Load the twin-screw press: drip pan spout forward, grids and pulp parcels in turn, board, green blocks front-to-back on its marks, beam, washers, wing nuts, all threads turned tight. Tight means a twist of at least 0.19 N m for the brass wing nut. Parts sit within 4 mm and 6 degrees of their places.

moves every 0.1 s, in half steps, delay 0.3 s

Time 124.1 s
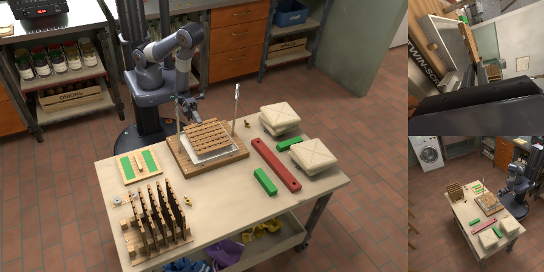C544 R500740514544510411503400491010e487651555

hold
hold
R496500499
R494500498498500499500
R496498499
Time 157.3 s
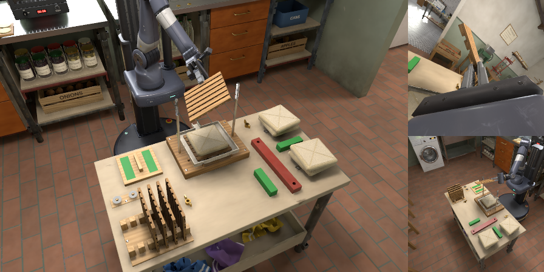C544 R502677501525497403455411491010e446612589

R488612530493488533500
R487610526492490529500
R488606522490490524500
R491602518489490520500
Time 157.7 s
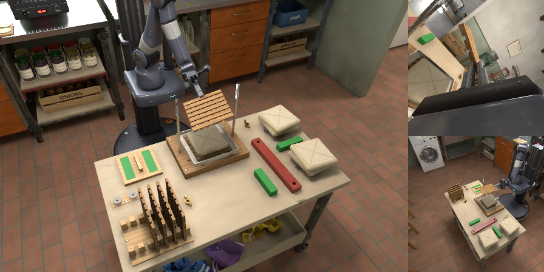C544 R501702510535501406482402492010e462620578

R493594513492490514500
R495578505494492509500
R496556499
R499538496
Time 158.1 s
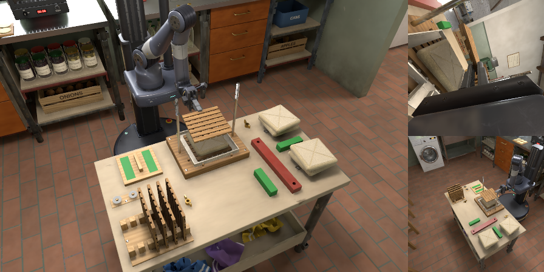C544 R500725514542501409498400498010e482641562

R501522496498500499500
R501510496
hold
hold
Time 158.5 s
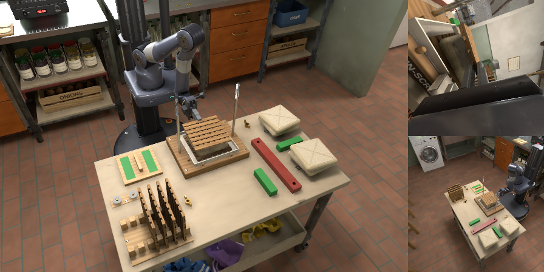C544 R500735514543500410499400500010e488653555

hold
hold
R496498499
hold
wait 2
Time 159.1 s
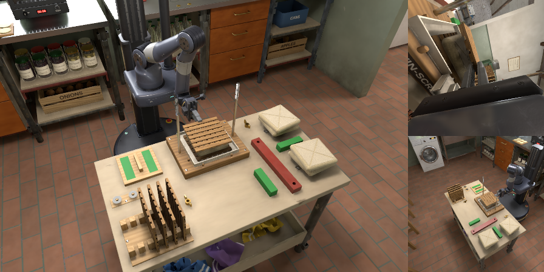C544 R500736513543500410499400500010e488653554

R496502501496498499500
R496508501494498498500
R496516499
R498522499497500497500
R498520501
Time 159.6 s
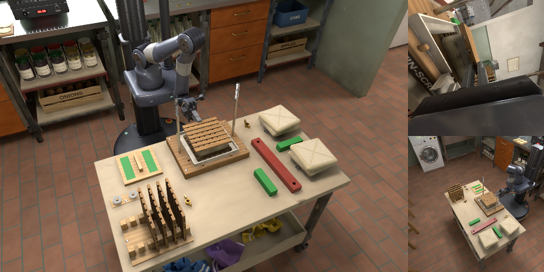C544 R499737513544498410499400502010e488656553

R498514501
hold
hold
hold
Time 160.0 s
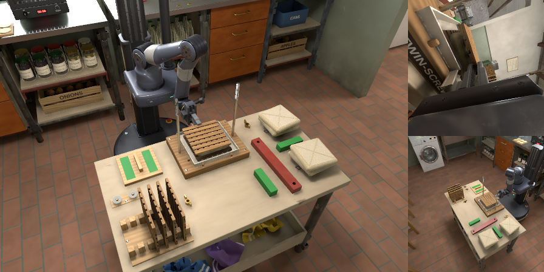C544 R499741513544497410498400503010e491662551

R498498501500500500510
hold
hold
hold
hold
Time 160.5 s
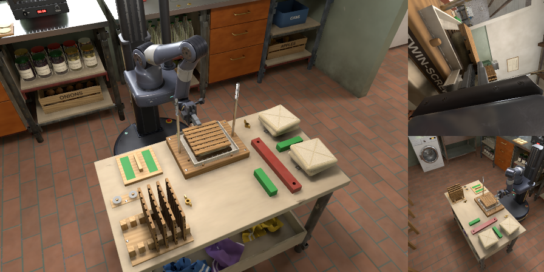C544 R499741513544497410498400503017e491662551

hold
R496500509
R491498518
R488498522
R489500520
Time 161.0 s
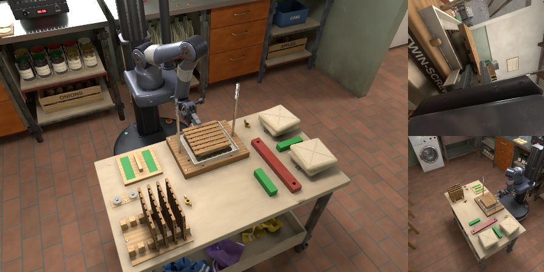C544 R499741514544497410498400503020e491662551

hold
R497498503
hold
hold
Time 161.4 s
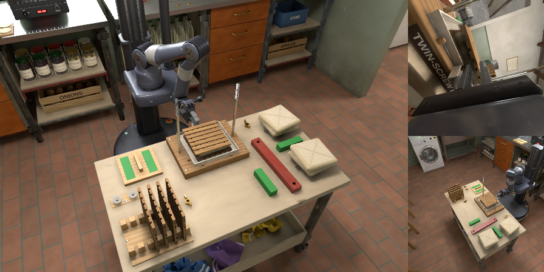C544 R497741518544497410498400503020e494664553

hold
hold
R498500501
R498502501
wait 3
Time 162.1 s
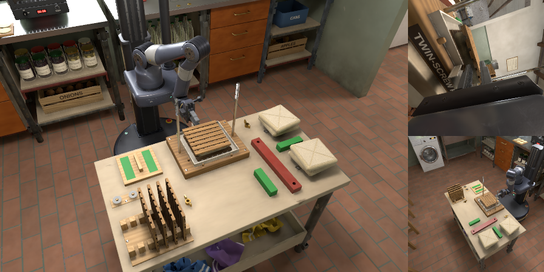C544 R497741518544497410498400503020e494664553

R503498490
R505498483502504501500
R506498479504506501500
R506498483504504501500
R503498488
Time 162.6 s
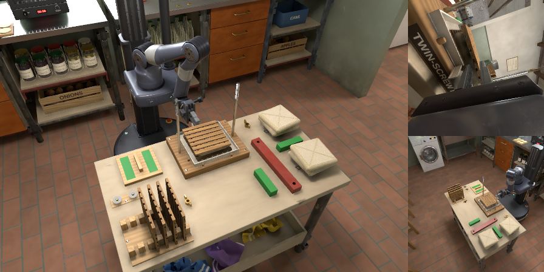C544 R498742516543497410499400502020e493663552

hold
hold
hold
R498498501500500500480
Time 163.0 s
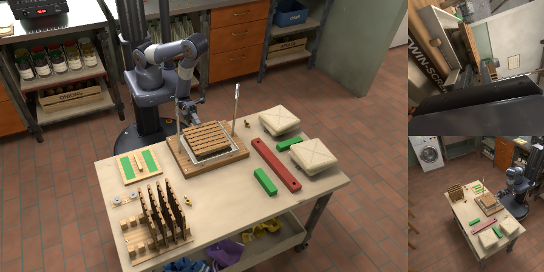C544 R499741513541499409499400500020e491660553

hold
hold
hold
hold
hold
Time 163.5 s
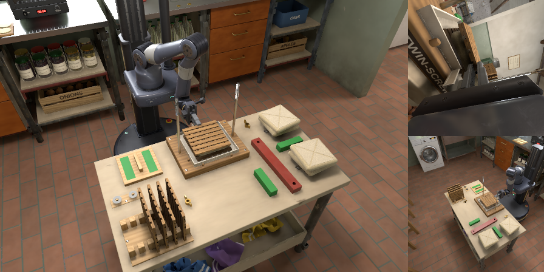C544 R499741513541499409499400500010e491660553

R500498500
R500496500500498500500
R502498501500496500500
R500500500498496499500
hold
R498500499500498500500
hold
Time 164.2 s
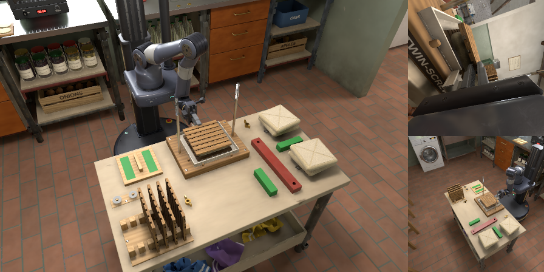C544 R499741513543499410499400501010e491660552

hold
R500498500500500500510
hold
hold
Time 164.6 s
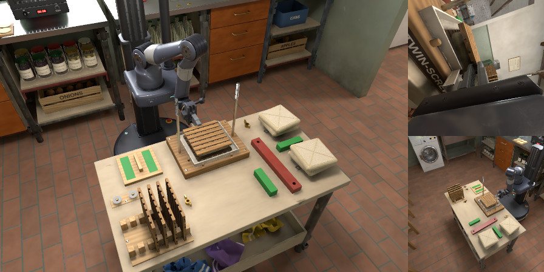C544 R499741513544499410499400501010e490660551

hold
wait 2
R493498511
R489498518
R488500522
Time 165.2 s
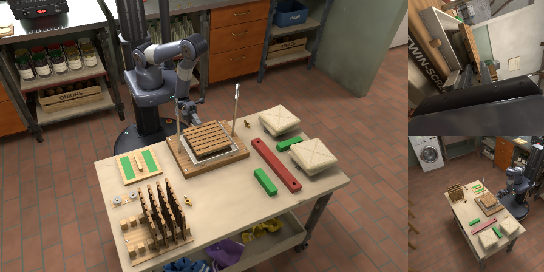C544 R499741513544499410499400501020e490660551

R489500520
hold
R497498503
hold
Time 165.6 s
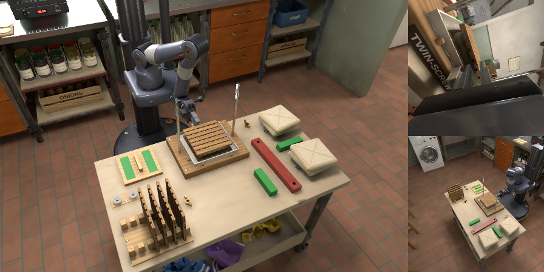C544 R497741517544499410499400501020e493662553

hold
R498500501500500500521
R497498505
R497492510
R497488510
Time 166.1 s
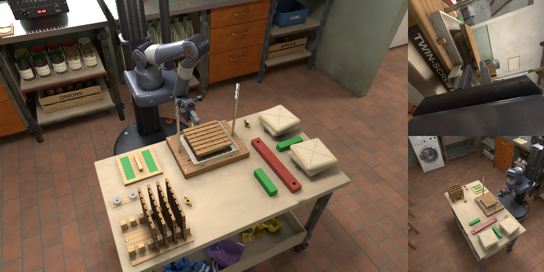C544 R497741518544499410499400501022e493662553

R501486511499498502500
R505486514501498504500
R513486514502498507500
R520488511504498509500
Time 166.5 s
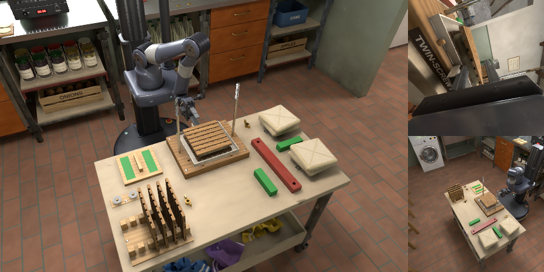C544 R497739520545499410500400501041e494660556

R522490512504498509500
R522490512504496509500
R526490513504498509500
R529488514502500507500
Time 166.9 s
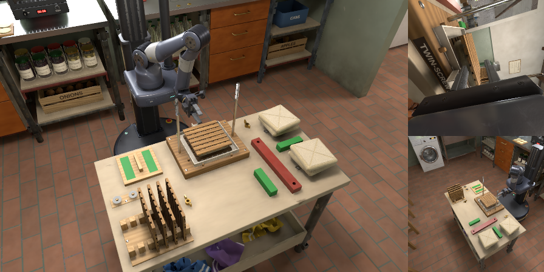C544 R501737522546504411506400498041e493653562

R542486519498502506500
R557486521495504505500
R576484526491508502500
R591484532490512499500
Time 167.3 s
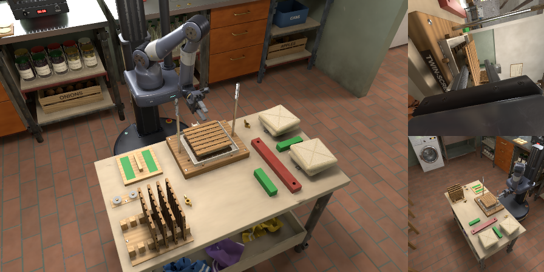C544 R509734526546508411512401498041e494646572

R603490539492516498500
R608496538496518499500
R613500534504514501500
R615500528510508503500
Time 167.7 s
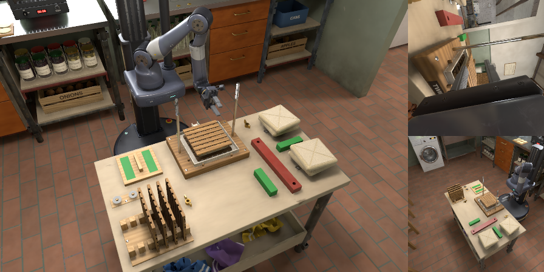C544 R528732533537502407513401503041e499646588

R616498524517500505500
R620496523525492507500
R616492522533484507500
R612490523540480506500
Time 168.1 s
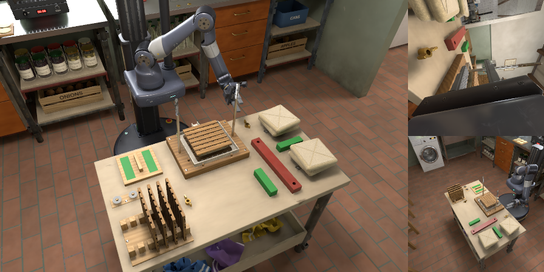C544 R554732539530509405515401495041e502649597

R602488520538480504500
R589490515534480503500
R567492503527484501500
R548492492517488498500
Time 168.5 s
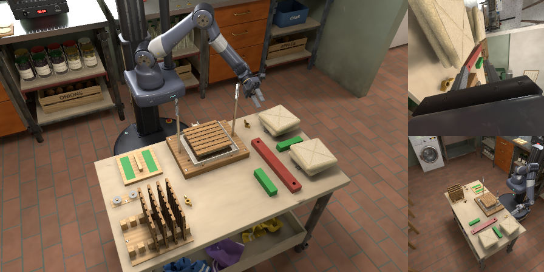C544 R579730545540535415522407472041e500646598

R526498488509494498500
R509502490
hold
hold
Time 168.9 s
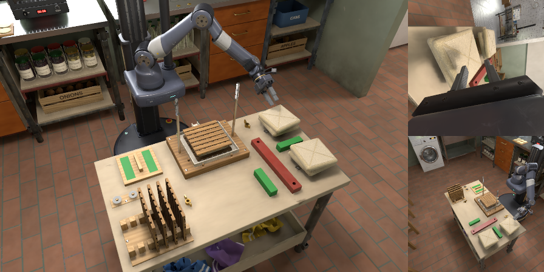C544 R591729544547546425525411461041e500646595

hold
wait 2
R497496497
hold
R498498499
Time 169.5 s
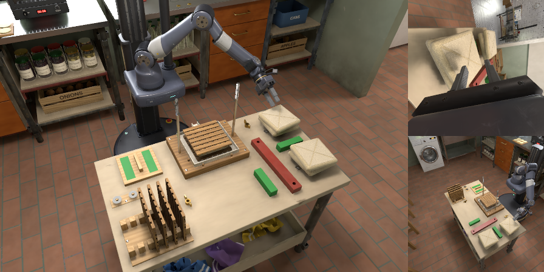C544 R591730544547547425525411461041e500646595

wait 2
R505500489
R515500475
R529502452
R540504432
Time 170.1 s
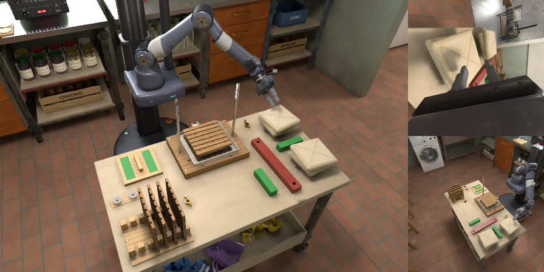C544 R591730543547547425525411461041e500647594

R549508416502500501500
R551508414
R550510420
R540516434
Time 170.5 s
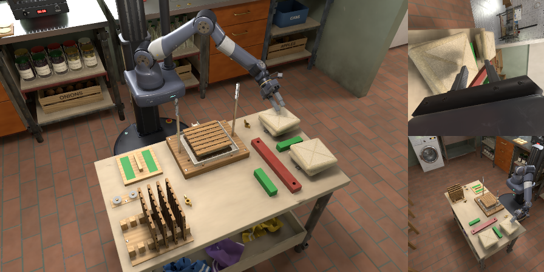C544 R599731531547547425525412460041e505655587

R526520457
R509522482
R496514507
R483508525
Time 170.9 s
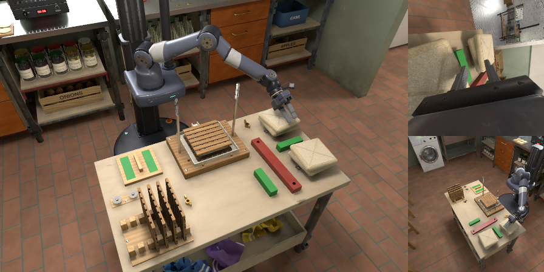C544 R609735515546548425525412459041e509669579

R478502536
R476502537
R480502528
R487502517
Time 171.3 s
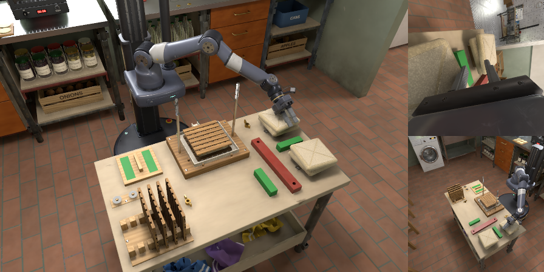C544 R608737517547547425525412460039e509667581

hold
R495502503
hold
hold
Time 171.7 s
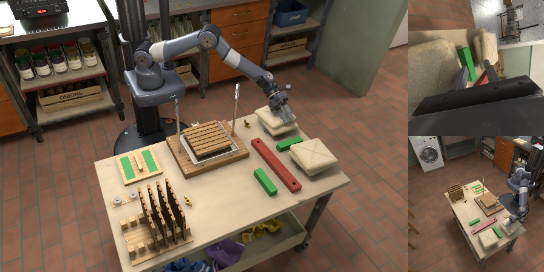C544 R605737522547547425525412460040e508664583

R498494501
R496486501
R489472512498500499500
R480468528496500499500
R465476555495500497500
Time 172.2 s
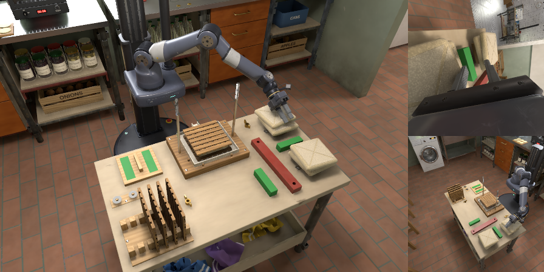C544 R605736522547547425525412460041e508663583

R449486576493500494500
R441492590491500494500
R439494592491500496500
R442498588491500496500
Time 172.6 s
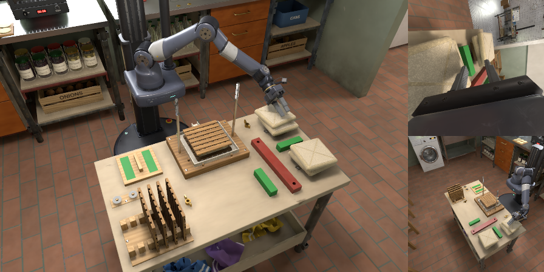C544 R598732533548543424523410463041e504653589

R445502585491502494500
R456514567489502493500
R467526549489500493500
R476536535491500496500
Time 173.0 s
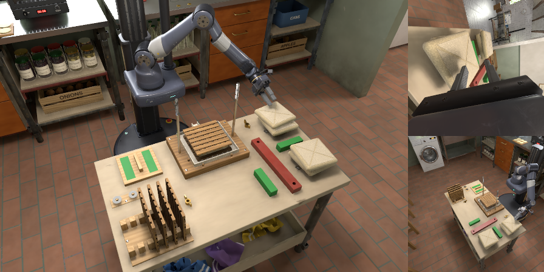C544 R585731552550536421519407470041e500646600

R483536525491500496500
R488530515493500496500
R491520510495500497500
hold
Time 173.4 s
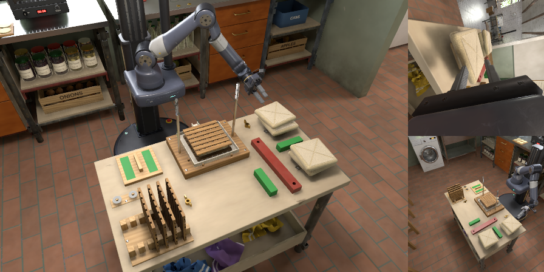C544 R580738561552527419515404477041e504651606

hold
hold
hold
R501504496
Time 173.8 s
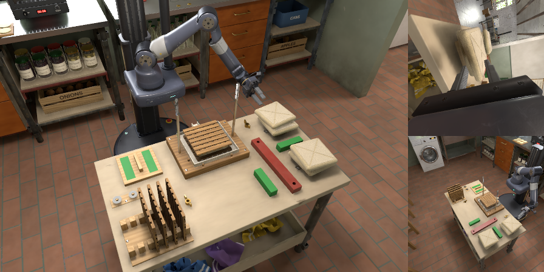C544 R579741562552525418513403479041e505653607

R505508489500502500500
R511514480499502498500
R515516475
R518514472
R518508472
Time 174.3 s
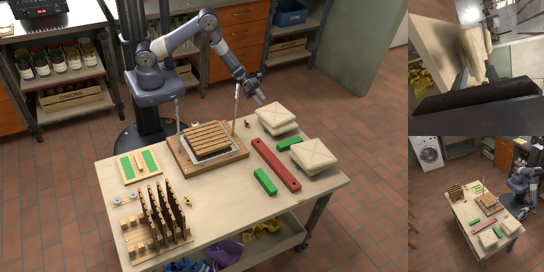C544 R581743560552524418513403480041e507656606

R512502478
R505500487
R502498494
hold
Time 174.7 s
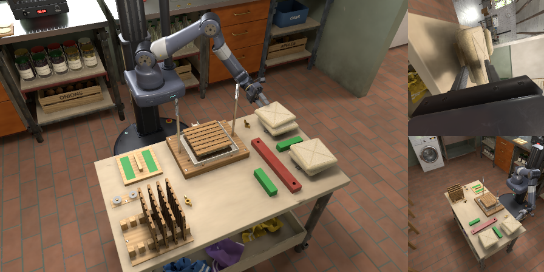C544 R584745554552524418512403480041e509660602

hold
R498498499498500499460
hold
hold
hold
